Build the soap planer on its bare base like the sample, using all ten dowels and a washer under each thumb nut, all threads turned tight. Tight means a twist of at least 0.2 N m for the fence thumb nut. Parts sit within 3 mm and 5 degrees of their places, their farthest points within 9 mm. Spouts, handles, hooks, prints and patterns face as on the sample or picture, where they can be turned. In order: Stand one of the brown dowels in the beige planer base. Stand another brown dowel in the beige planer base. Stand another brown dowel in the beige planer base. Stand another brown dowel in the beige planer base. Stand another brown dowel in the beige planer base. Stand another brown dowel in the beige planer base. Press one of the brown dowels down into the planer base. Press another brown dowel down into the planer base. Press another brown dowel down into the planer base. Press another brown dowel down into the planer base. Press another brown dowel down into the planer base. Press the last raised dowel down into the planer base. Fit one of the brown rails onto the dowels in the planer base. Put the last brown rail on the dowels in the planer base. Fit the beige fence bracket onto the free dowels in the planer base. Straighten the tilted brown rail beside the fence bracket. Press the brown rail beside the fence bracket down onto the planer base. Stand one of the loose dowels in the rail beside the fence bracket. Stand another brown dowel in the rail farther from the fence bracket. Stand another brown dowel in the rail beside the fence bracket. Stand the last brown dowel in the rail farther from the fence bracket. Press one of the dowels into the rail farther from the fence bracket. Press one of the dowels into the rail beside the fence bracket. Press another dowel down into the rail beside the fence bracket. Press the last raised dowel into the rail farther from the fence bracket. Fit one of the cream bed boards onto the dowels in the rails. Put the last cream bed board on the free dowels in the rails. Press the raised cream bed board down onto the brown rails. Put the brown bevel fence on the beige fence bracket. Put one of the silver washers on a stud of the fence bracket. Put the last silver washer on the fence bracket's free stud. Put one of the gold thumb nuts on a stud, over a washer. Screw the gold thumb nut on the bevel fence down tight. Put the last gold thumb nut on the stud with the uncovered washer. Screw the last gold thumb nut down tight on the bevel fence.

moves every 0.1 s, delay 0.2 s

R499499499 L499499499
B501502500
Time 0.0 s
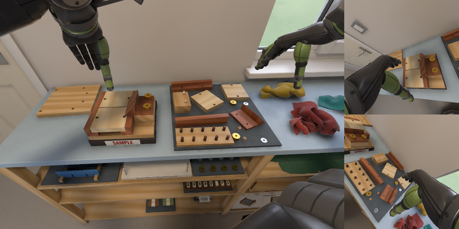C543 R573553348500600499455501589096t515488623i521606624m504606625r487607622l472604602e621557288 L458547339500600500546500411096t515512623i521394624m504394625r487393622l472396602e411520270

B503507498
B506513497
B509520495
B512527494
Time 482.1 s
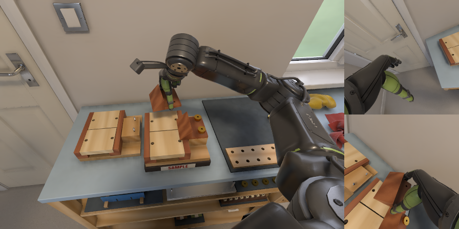C543 R491585360501600501476499597095t515492624i524602625m506602625r490543556l478542551e570563334 L376549294501600500546500411096t515512623i521394624m504394625r487393622l472396602e372539208

R455520492501504501500e454510505
R456520492500504500500e456508503
R460518493500503500500
R465517494501503500500t502525503i498487503
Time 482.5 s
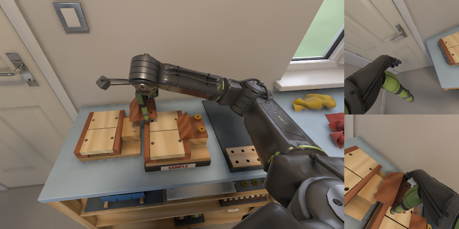C543 R472594357501600501483499598095t515492624i524602625m506602625r490543556l478542551e550566337 L376549294501600500546500411096t515512623i521394624m504394625r487393622l472396602e372539208

R475516495
R485515497501502501500
R494511499500501501500
R500507499
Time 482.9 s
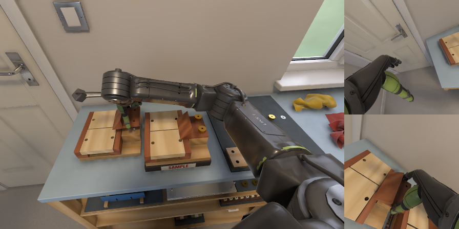C543 R460601355501600502486498599095t516492624i523602625m506602625r490543556l478542551e539569335 L376549294501600500546500411096t515512623i521394624m504394625r487393622l472396602e373539208

R502503500t500525503m501488501
hold
hold
hold
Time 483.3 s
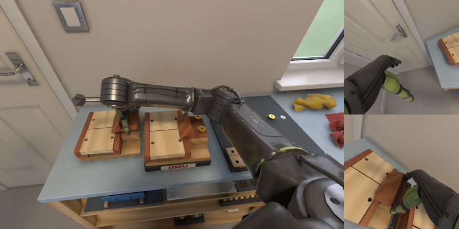C543 R459604355501600502486498599095t516492624i523602625m506602626r490543556l478542551e538570335 L376548294501600500545500411096t515512623i521394624m504394625r487393622l472396602e372539208

Rt499525502i500487502
hold
R503498500
hold
hold
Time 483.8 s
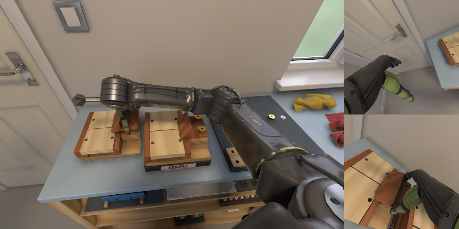C543 R459604355501600502486498599095t515492624i524602625m507602626r490543556l478542551e538570335 L376549294501600500545500411096t515512623i521394624m504394625r487393622l472396602e372539208

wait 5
Rt502525503
hold
R501500499500501500500
R500502499
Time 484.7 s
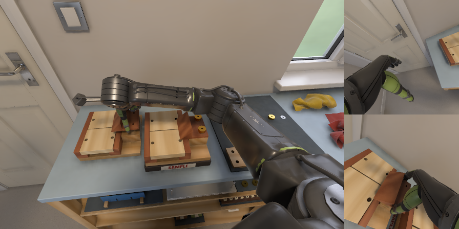C543 R460604355501600502486498599095t515492624i524602625m507602626r490543556l478542551e538570335 L376549294501600500545500411096t515512623i521394624m504394625r487393622l472396602e372539208

R501503499500501500500
R501502500
R501501500
hold
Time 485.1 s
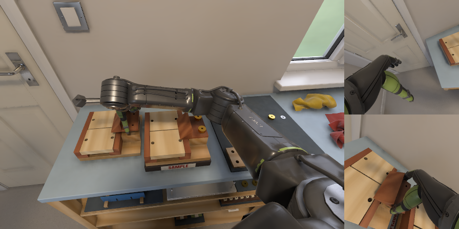C543 R459605355501600502488498599095t516492624i524602625m507602626r490543556l478542551e538571335 L376549294501600500545500411096t515512623i521394624m504394625r487393622l472396602e372539208

hold
R501499499
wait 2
R502499499
R502500500
R502502500
R502504500
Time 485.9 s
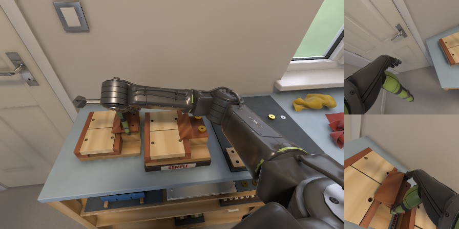C543 R459606355501600502487498599095t516492624i524602625m507602626r490543556l478542551e538572335 L376549294501600500545500411096t515512623i521394624m504394625r487393622l472396602e372539208

R501504499
R501504499
R501504500
R501504500
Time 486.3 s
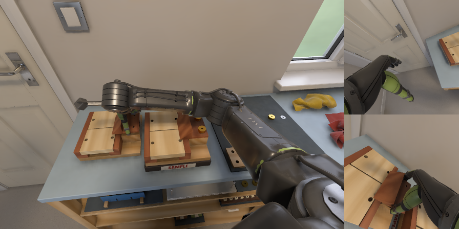C543 R459608355501600502488498599095t516492624i524602625m507602626r490543556l478542551e538573335 L376549294501600500545500411096t515512623i521394624m504394625r487393622l472396602e372539208

R501504500
R501504499
R502504499
R502504499i499487503m499488500
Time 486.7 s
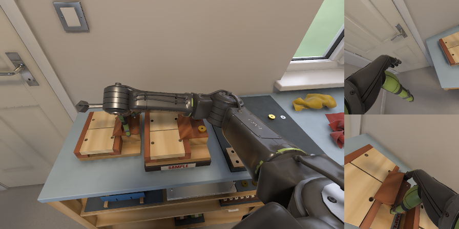C543 R459610355501600502488498599095t516492624i524602625m507602626r490543556l478542551e538574334 L376549294501600500545500411096t515512623i521394624m504394625r487393622l472396602e372539208

R501504500
R501505500
R501507500
R502509500
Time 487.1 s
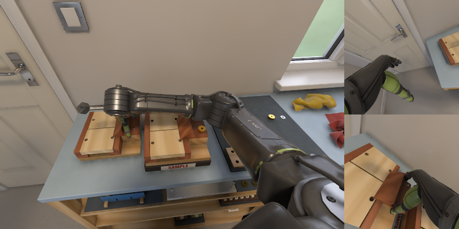C543 R459611355501600502488498599095t515492624i523602625m506602625r490543556l478542551e538575335 L376548294501600501545500411096t515512623i521394624m504394625r487393622l472396602e372539208

hold
hold
R502505499
R502501499
hold
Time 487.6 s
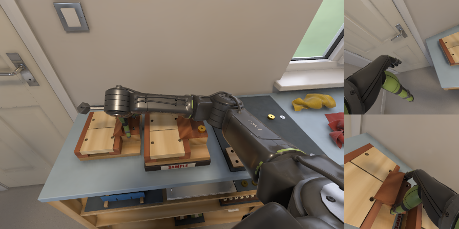C543 R459611355500600502488498599095t515491624i523602625m506601625r490543556l478542551e538575335 L376549294501600501546500411096t515512623i521394624m504394625r487393622l472396602e372539209

hold
R502501499
hold
Rt500519503i500491502m500492501
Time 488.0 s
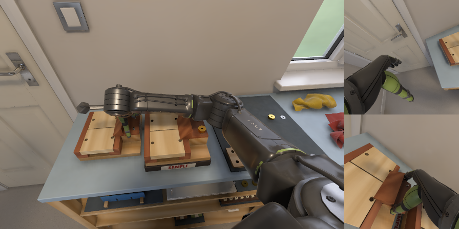C543 R459611355501600502488498599095t515492624i523602625m506602625r490543556l478542551e539575334 L376549294501600500545500411096t515512623i521394624m504394625r487393622l472396602e372539208

Rt500506501i500497501m500497500
Rt500499500i500501500m500501500
Rt500497499i500503499m500503500
Rt500496499m500504500
hold
R501500499t500499500i500502499
hold
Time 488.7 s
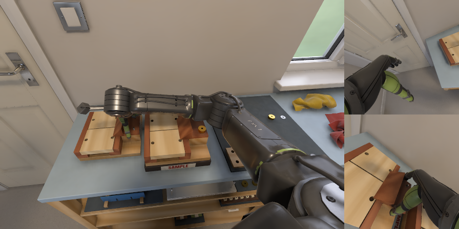C543 R459611355501600502488498599096t515487623i524604625m506606625r490543556l478542551e539575334 L376549294501600500545500411096t515512623i521394624m504394625r487393622l472396602e372539208

Ri500503499
hold
Ri500503499
Ri500501500r500499502l500499501
Rr500497503l501497503
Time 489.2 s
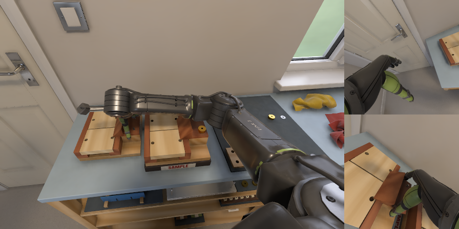C543 R459612355501600502488498599096t515487623i524607624m506606625r490543556l478542551e539575334 L376549294501600500545500411096t515512623i521394624m504394625r487393622l472396602e372539208

R501498500i500499500r500498506l500499504
R501493500t500501500r500499504l500499503
R502486500l500501504e498491502
R502479499r500500502l501499504e498487503
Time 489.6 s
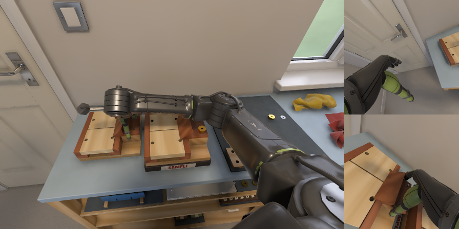C543 R459611355501600502488498599096t515487623i523606624m506606625r490540561l478540555e538575334 L376549294501600500545500411096t515512623i521394624m504394625r487393622l472396602e372539208

R501474499l501499504e497486503
R501475500r500500502
R501479500r500500502
R501489500r500500502
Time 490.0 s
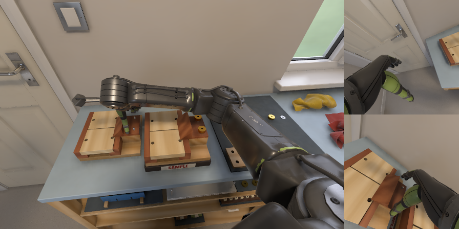C543 R459601355501600502488498599096t515488623i523606624m506606625r490540563l479539559e538569335 L376549294501600500545500411096t515512623i521394624m504394625r487393622l472396602e372539208

R501495500r500500502
hold
hold
hold
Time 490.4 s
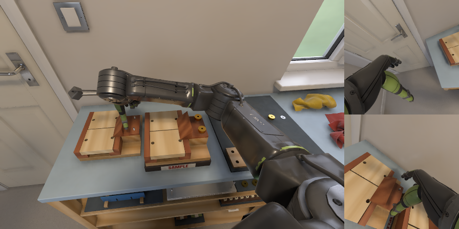C543 R459598355501600502488498599096t515488623i523606624m506606625r490540566l479539559e537568336 L376549294501600500545500411096t515512623i521394624m504394625r487393622l472396602e372539208

Ri499500500m500493500
Ri496500500m499467495
Ri494500500m499444473
Ri493500500m500449457
Rm503473461
Rm501492478
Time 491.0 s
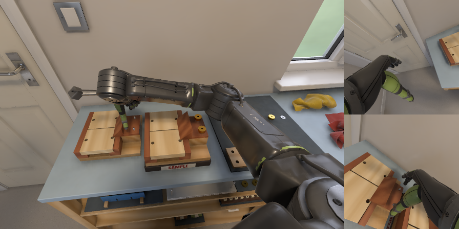C543 R459599355501600502488498599080t515488623i519606624m503559609r490540566l479539559e537568336 L376549294501600500545500411096t515512623i521394624m504394625r487393622l472396602e372539208

Rm500498492
Rm500500495
hold
R502492499
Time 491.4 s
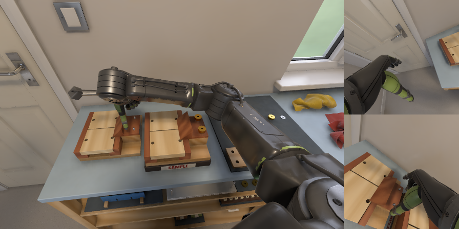C543 R459599355501600502488498599071t515488623i515605624m506543578r490540566l479539559e537568336 L376549294501600500545500411096t515512623i521394624m504394625r487393622l472396602e372539208

R502484499m500500499
R501474499
R501468500e494479502
R501473500e497477502
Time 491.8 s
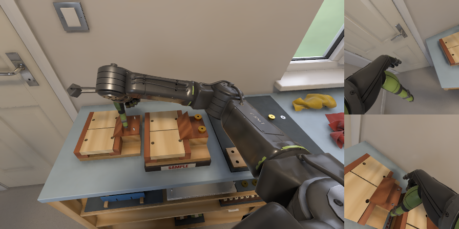C543 R459594355501600502488498599071t515488623i515605624m506544575r490540566l479539559e536565336 L376549294501600500545500411096t515512623i521394624m504394625r487393622l472396602e372539208

R501483499e501480502
R501494500
R501501500
R501502500
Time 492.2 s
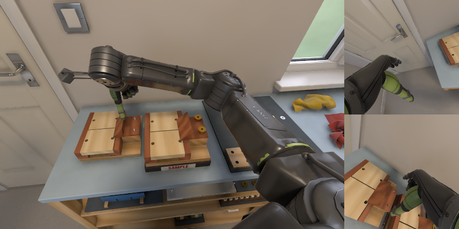C543 R459585355501600502488498599071t515488623i515605624m506544574r490540566l479539559e536557337 L376549294501600500546500411096t515512623i521394624m504394625r487393622l472396602e372539208

hold
hold
hold
B500501498
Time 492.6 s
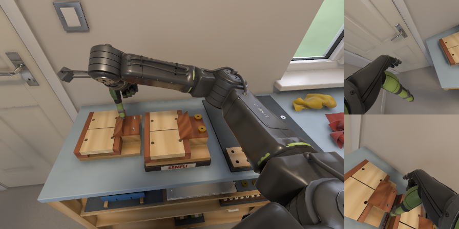C543 R459586355501600502488498599071t515488623i515605624m506544574r490540566l479539559e536558337 L376549294501600500545500411096t515512623i521394624m504394625r487393622l472396602e372539208

B501503488
B502505472
B503508455
B503510442
B504511435
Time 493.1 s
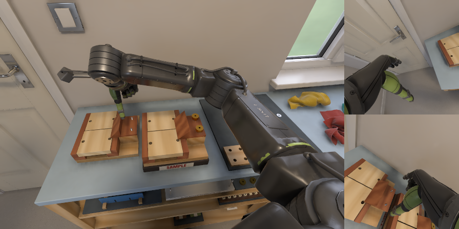C543 R459586355501600502488498599071t515488623i515605624m506544574r490540566l479539559e538558336 L376549294501600501546500411096t515512623i521394624m504394625r487393622l472396602e371539211

B504511434
B504511438
B503509447
B502507460
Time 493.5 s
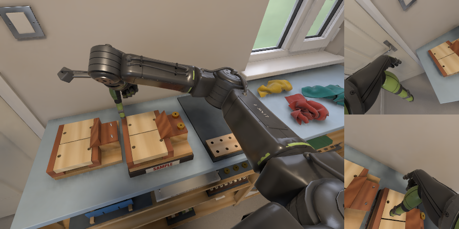C543 R459586355501600502488498599071t515488623i515605624m506544574r490540566l479539559e536558337 L376549294501600500545500411096t515512623i521394624m504394625r487393622l472396602e372539208

B501504477
hold
hold
hold
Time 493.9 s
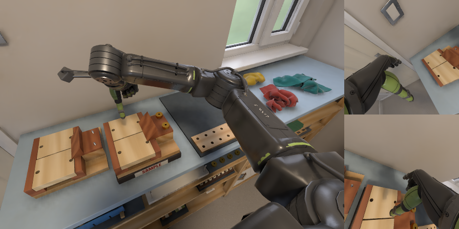C543 R459586355501600502488498599071t515488623i515605624m506544574r490540566l479539559e537558337 L376549294501600500545500411096t515512623i521394624m504394625r487393622l472396602e373539208

hold
hold
hold
hold
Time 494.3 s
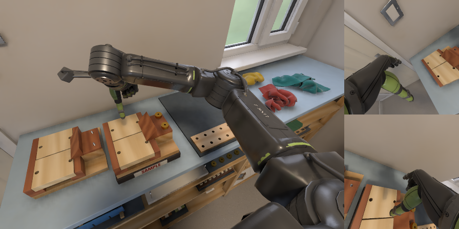C543 R459586355501600502488498599071t515488623i515605624m506544574r490540566l479539559e536558337 L376548294501600500545500411096t515512623i521394624m504394625r487393622l472396602e372539208

hold
R502498500t500502501i500499501
R505492501t500516501i500488501e504491501
R510488504t500517499i500489501e509484502
R521492509500501500500i500486495e520488503
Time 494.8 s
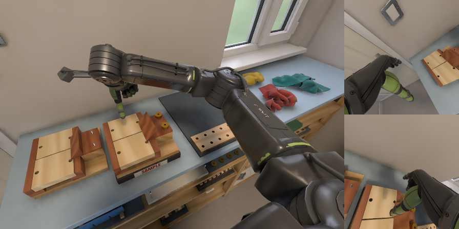C543 R460585355501600502487498599065t515492624i515600625m506544574r490540566l479539559e537556337 L376549294501600500545500411096t515512623i521394624m504394625r487393622l472396602e372539208

R532500515t500508493i500487488
R541505520500502500500t501511485i501487483
R547507523t501510486i501490488
R549509524500502501500t500511490i501490494
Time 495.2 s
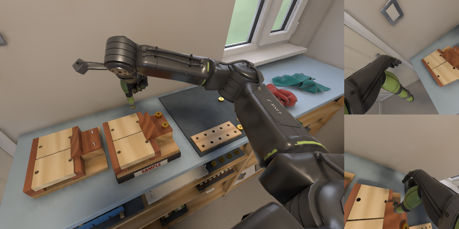C543 R472584361501600502489498599036t516511617i516580613m506544574r490540566l479539559e549554338 L376548294501600501545500411096t515512623i521394624m504394625r487393622l472396602e372539208

R548510524499502501500t499503498i499501500
R547512524499502500500t500507497i501495498m500500498r500500499l500500499e541505491
R547513524500502500500t501504499i501497500m500499500r499500500l500500501e539502489
R547514523500502500500m500500501l500500501e537507487
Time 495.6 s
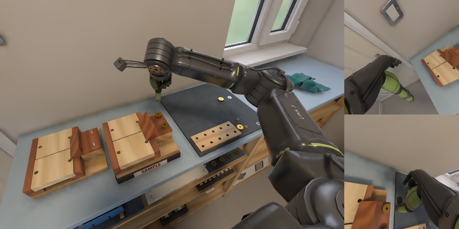C543 R492589372501600501492499600025t516520607i516574608m506544574r490540566l479539559e568558335 L376548294501600500545500411096t515512623i521394624m504394625r487393622l472396602e372539208

R547515522500502500500m500500501r500500501
R547515523500502500500t500498500i500498500l500500499
R547515523500502500500t500503499i500494498m500500498r500500498l500500498
R546515523500502500500t500501500i499500500m500500499r500500499l500500499
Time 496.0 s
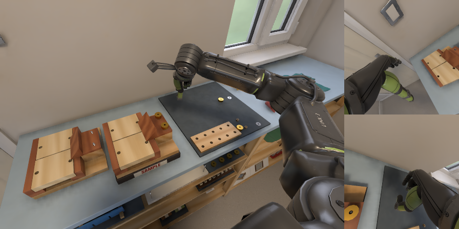C543 R512596382501600500495500600019t517523606i517570608m506543575r490540566l479539560e584561329 L376549294501600500545500411096t515512623i521394624m504394625r487393622l472396602e372539208

R545516523501502500500i500502500m500500501r500500501
R546516523501502500500m500500501r500500501l501500501
R546515523500502500500i500501500
R546515523500502500500
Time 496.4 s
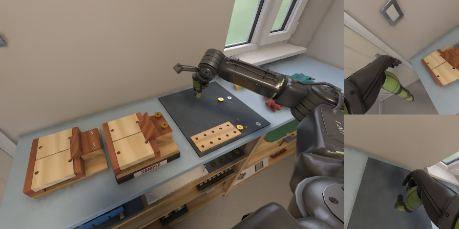C543 R532603393501600501498499600018t517524606i517570608m506543574r490540566l479539559e594562322 L376549294501600500545500411096t515512623i521394624m504394625r487393622l472396602e372539208

R546515523500502500500
R546515523500502500500
R545515522500502500500e506498495
R545516522501502500500
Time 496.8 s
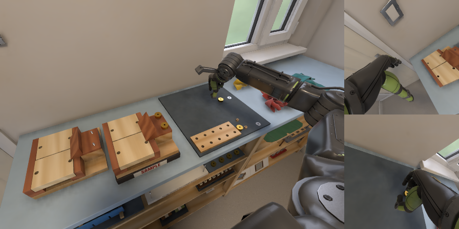C543 R551610403501600500501500600018t517524606i517570608m506543574r490540566l479539560e599563318 L376549294501600500545500411096t515512623i521394624m504394625r487393622l472396602e372539208

R545515523501502500500
R541514520500502500500
R535513517500502500500
R524515512
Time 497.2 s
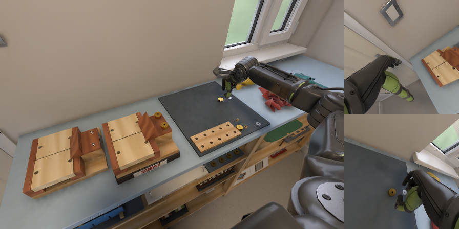C543 R572618414500600499504501600018t517524606i517570608m506543574r490540566l479539560e599563318 L376548294501600500545500411096t515512623i521394624m504394625r487393622l472396602e372539208

R514516506
R505513502
R501507500
R500502499
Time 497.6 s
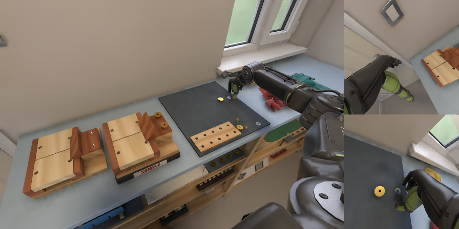C543 R578624417500600499504501600018t517524606i517570608m506543574r490540566l479539560e596566320 L376548294501600500545500411096t515512623i521394624m504394625r487393622l472396602e372539208

hold
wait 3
R498499498
hold
hold
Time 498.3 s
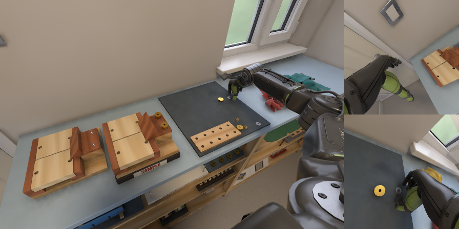C543 R578625417501600500505500600018t517524606i517570608m506543574r490540566l479539560e596566320 L376548294501600500545500411096t515512623i521394624m504394625r487393622l472396602e372539208

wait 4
R500498499
hold
R500499500
R500501500500501500500
R500503500
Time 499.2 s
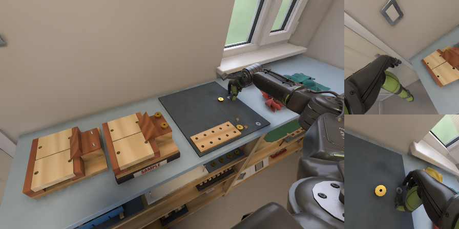C543 R578625417501600500505500600018t517524606i517570608m506543574r490540566l479539560e596566320 L376548294501600500545500411096t515512623i521394624m504394625r487393622l472396602e372539208

R500505499
R499504499
R499503499
R500501499
